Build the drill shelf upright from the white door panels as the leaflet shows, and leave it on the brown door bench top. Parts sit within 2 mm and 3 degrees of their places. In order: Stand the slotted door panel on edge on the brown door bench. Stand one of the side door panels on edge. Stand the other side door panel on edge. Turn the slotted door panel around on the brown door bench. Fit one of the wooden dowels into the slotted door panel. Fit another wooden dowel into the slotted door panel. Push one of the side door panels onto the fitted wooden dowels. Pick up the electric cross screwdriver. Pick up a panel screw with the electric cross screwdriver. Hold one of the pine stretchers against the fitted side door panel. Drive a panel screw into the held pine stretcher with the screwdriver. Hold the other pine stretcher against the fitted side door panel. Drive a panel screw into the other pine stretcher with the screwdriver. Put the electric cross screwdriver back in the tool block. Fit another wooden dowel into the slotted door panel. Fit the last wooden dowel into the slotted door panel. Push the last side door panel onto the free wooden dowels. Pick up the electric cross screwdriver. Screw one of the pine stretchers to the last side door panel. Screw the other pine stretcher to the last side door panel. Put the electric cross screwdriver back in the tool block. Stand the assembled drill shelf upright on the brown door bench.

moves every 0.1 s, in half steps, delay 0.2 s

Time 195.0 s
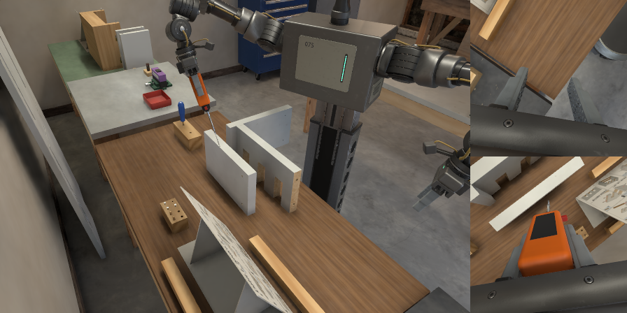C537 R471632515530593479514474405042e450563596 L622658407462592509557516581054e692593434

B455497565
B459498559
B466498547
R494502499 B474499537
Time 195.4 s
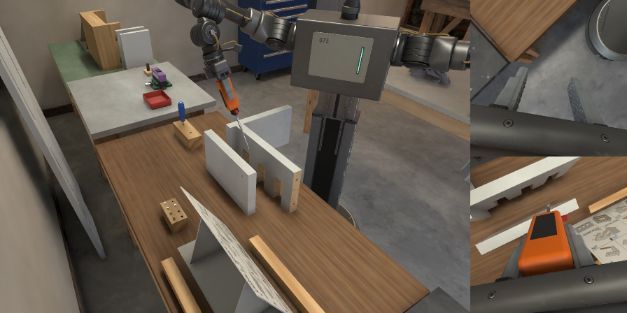C537 R496631507534593485534473410042e458563581 L666658434461592500538516591054e730593476

R494502499 L493500497 B485499522
R491502498 B495500509
L493502493 B506500507
B517500516
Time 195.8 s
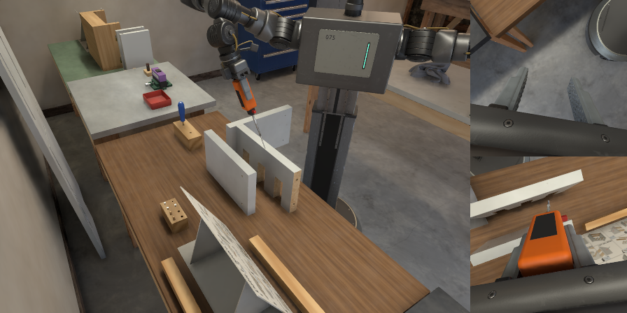C537 R508631506535593488542473413042e464563575 L684657450461592496529516594054e746593501

B528500529
L505506493 B537501540
R507498493 L505506495 B545502549
R505498493 B552502554
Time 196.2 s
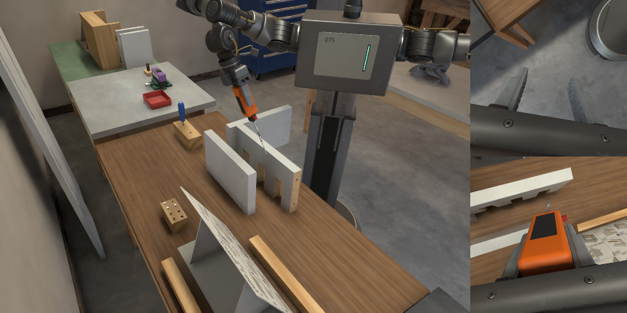C537 R508632496536593490546473415042e462563563 L686657446462592495525516595054e747593500

L502502500 B558503558
B564504564
R501500496 B565504565
B567504565
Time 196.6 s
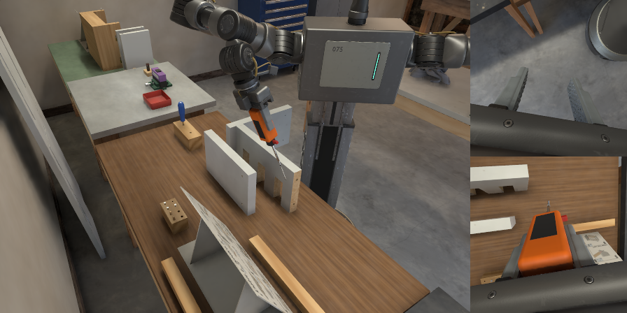C537 R522631452537593497561473425042e464563517 L707658437463592488507516599054e755593501

B565504564
L505500503 B562504562
B557503556
B550503549
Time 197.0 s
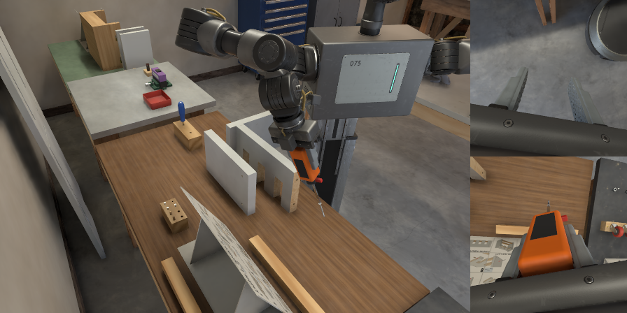C537 R546632408537593504574473439042e476563460 L729658430466592481487515598054e764593503

L498498502 B542502541
B533501531
L497496505 B523501520
R493496507 B512501512
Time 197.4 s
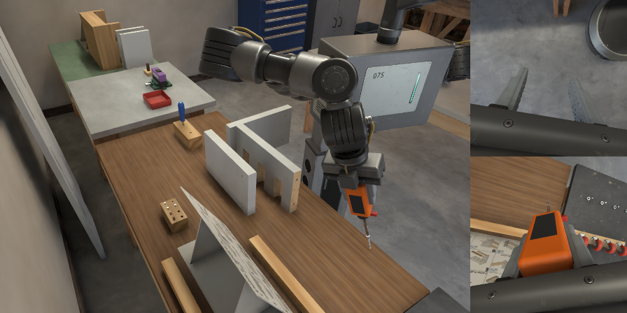C537 R568632380536593510583474450042e493563418 L747658428469592477473515595054e771593507

L495494505 B504501503
R494494509 B500501495
B499501489
L500500498500502500500 B499501484
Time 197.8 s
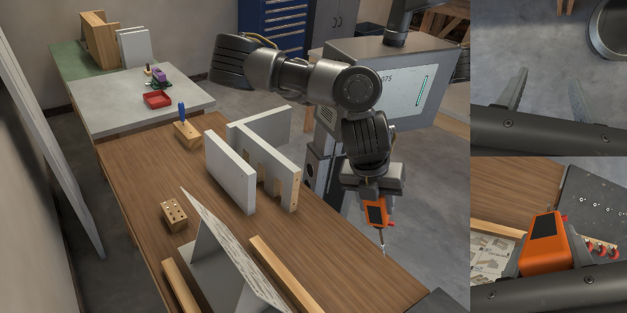C537 R573632375535593511584474452042e498563408 L750658427470592476471515594054e772593507

B500501479
B501501474
R498498500 L498500500 B501501468
B500501463
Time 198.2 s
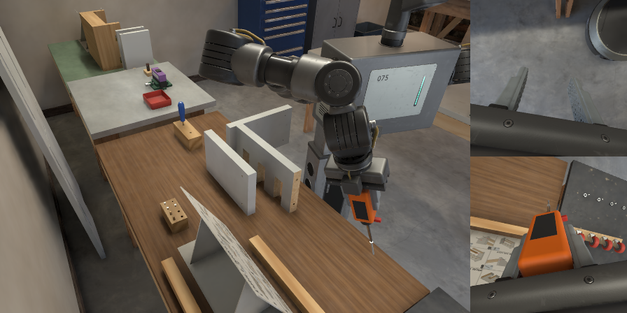C537 R565632377536593509581473448042e494563413 L746658420468592477477516596054e772593499

L496498501 B500501459
B501501455
B501501450
B501501446
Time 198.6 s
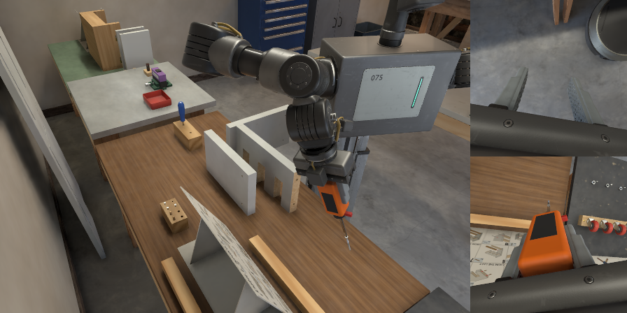C537 R550632384537593504574473439042e484563427 L734658405466592481488516598054e770592481

R498498500 B501500443
B501500438
B501500435
L498498500 B501500431
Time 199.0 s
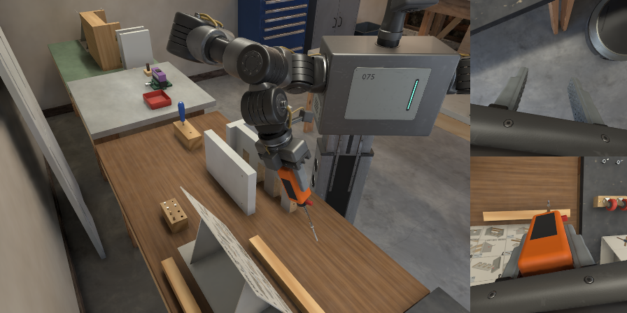C537 R530632395537593498563473427042e472563448 L715658385463592487505515599054e763592455

B501500429
R500498502 L500500500 B502501425
B502501424
B501501421
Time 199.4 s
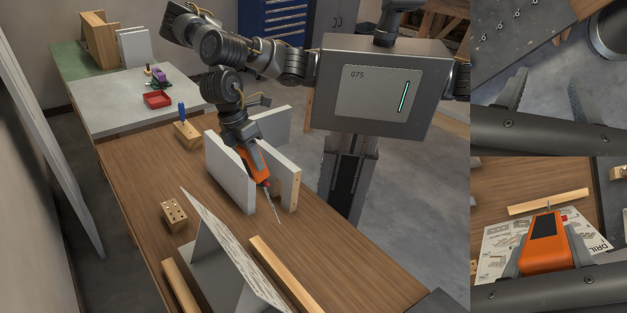C537 R508632415536593490546473415042e463563478 L686658365461592496526516595054e749592424

B501501419
B502501418
B502501415
B502501416
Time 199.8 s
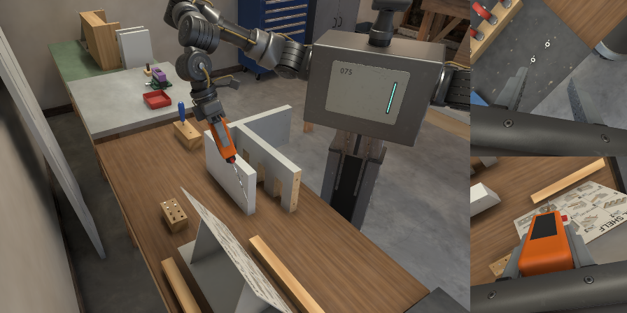C537 R488632443532593482524473407042e460563514 L649658351462592505548515586054e725592393

B502501416
B502501414
L500498502 B502501416
B502501414
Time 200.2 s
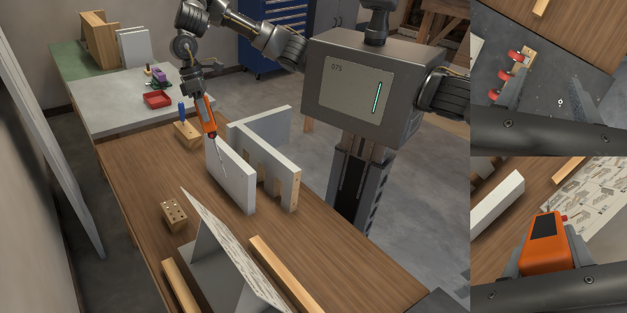C537 R475632476526593474499473404042e467563553 L607658346464592515569515571054e691592367

B502501416
B502501418
B502501419
B502501421
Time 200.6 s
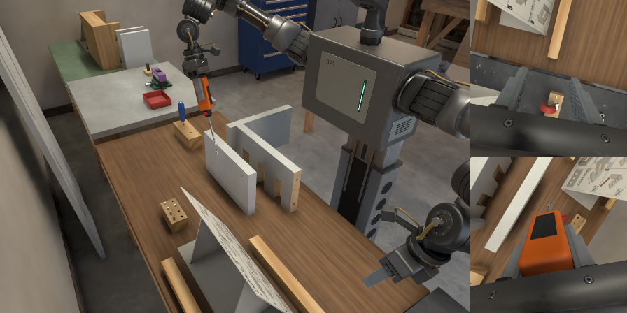C537 R472632512519593468474473407042e483563588 L565658352469592523585515551054e652592350

B502501424
L502500500 B502501425
B502501428
B502501432
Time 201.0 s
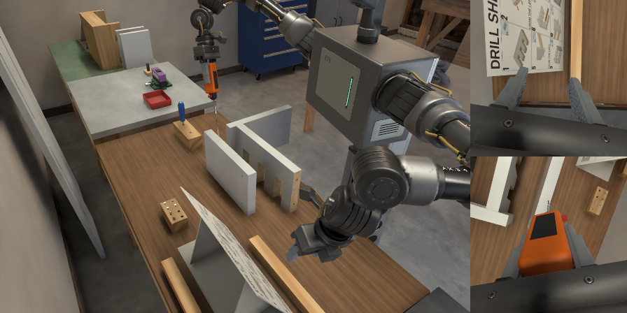C537 R477632544511593464453473416042e506563616 L530658367476592530594515529054e613592345

B502501434
B502502439
B502502442
B502502446
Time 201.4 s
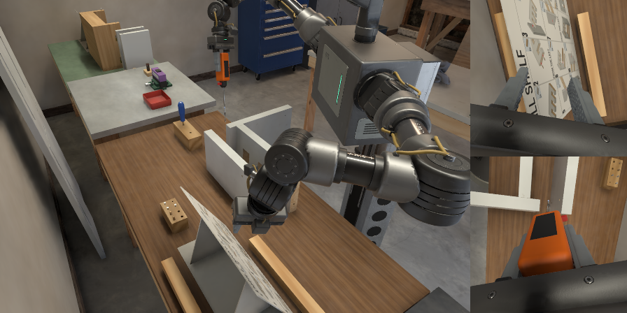C537 R487632571503593463437473428042e531563635 L502658386482592534598515509054e578592348

L502500498 B501502451
R500498498 B501502455
B501502460
B501502465
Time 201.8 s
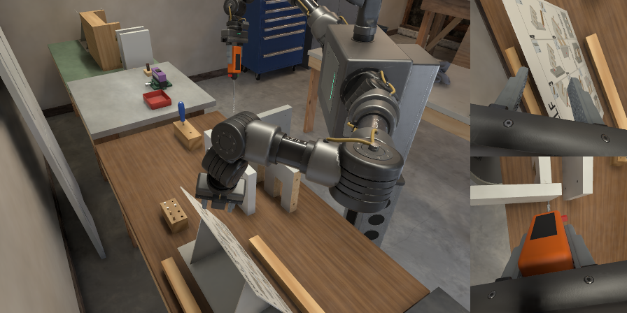C537 R499632590497593463426473439042e554563646 L484658405488592537599515493054e552592355

L502500498 B501502470
B501502475
B500502480
R500496498 B500502485
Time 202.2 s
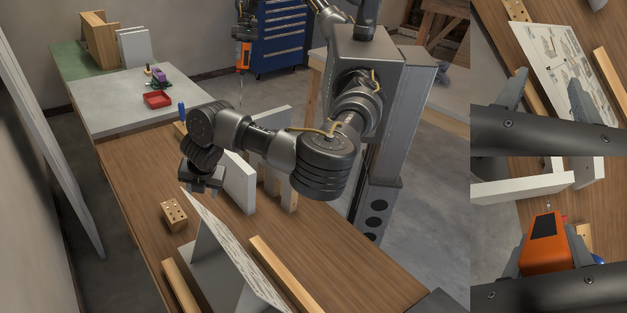C537 R508632601493593463420473447042e569563652 L474658418492592538597515483054e535592362

L504498497 B500502491
hold
hold
hold
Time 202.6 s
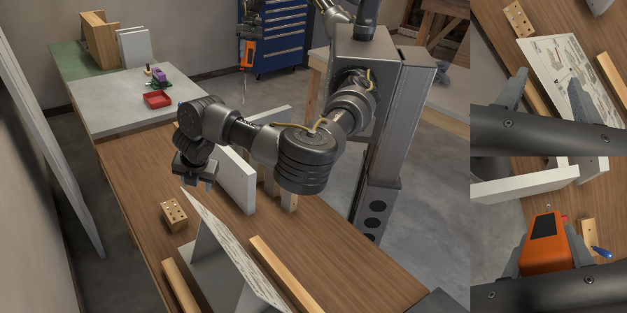C537 R512632605492593464418473450042e576563653 L471658424494592538596516479054e528593366

L500500500
hold
hold
L498504488500494498500 B500500500
L495512472500484498500
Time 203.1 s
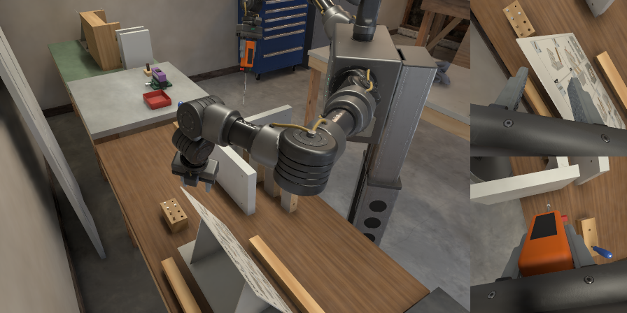C537 R511632604492593464418473450042e576563653 L471658423493592538597516479054e529593366

L488518449501472494500
L485522430500462492500
L479520412500454490500
L477518402500446490500
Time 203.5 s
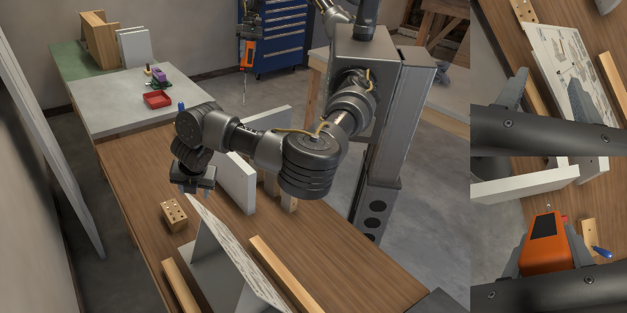C537 R511632604492593464418473450042e576563653 L469660417491592537599513492054e530594365

L477516402500446490500
L479520408500450490500
L481542422500458492500
L487566439501466494500
